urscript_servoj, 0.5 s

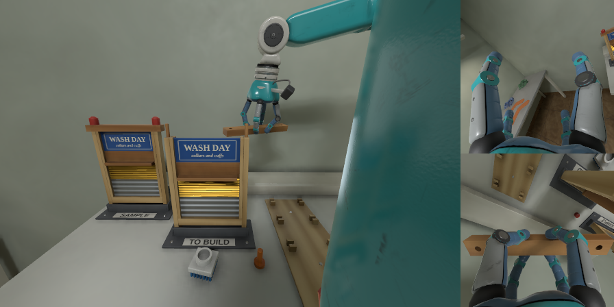R joints 60 117 -60 126 99 -73 12, 328 -494 270, 16 -10 -98, 95 28 12, 37, tips 0 -25 123, 26 0 122, 0 25 123, -26 0 123. L joints 15 69 42 139 -104 67 -57, 388 357 533, 93 -36 -8, -35 -93 8, 126, tips 0 73 123, 73 0 123, 0 -73 123, -73 0 123. Torso joints 487. Base. Head -54 16. Camera 130 -76 322, 56 -78 -28, -81 -58 0
servoj([1.0409, 2.0405, -1.0428, 2.1959, 1.7365, -1.2826, 0.2084]) # right
rq_move(181) # right
set_thumb([0.000, -0.025, 0.123]) # right
set_index([0.026, 0.000, 0.122]) # right
set_middle([0.000, 0.025, 0.123]) # right
set_ring([-0.026, 0.000, 0.123]) # right
servoj([0.2699, 1.2001, 0.7306, 2.4233, -1.8082, 1.1657, -0.9892]) # left
rq_move(0) # left
set_thumb([0.000, 0.073, 0.123]) # left
set_index([0.073, 0.000, 0.123]) # left
set_middle([0.000, -0.073, 0.123]) # left
set_ring([-0.073, 0.000, 0.123]) # left
set_torso([0.487])
set_base([0.000, 0.000, 0.0000])
set_head([-0.9500, 0.2786])

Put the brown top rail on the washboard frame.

servoj([1.3083, 1.6236, -0.9819, 1.9825, 1.8405, -1.6679, 0.7363]) # right
rq_move(211) # right
set_thumb([0.000, -0.011, 0.117]) # right
set_index([0.008, -0.001, 0.114]) # right
set_middle([0.000, 0.006, 0.114]) # right
set_ring([-0.007, -0.001, 0.115]) # right
servoj([0.2691, 1.1990, 0.7320, 2.4240, -1.8076, 1.1662, -0.9899]) # left
set_head([-0.9484, 0.2788])
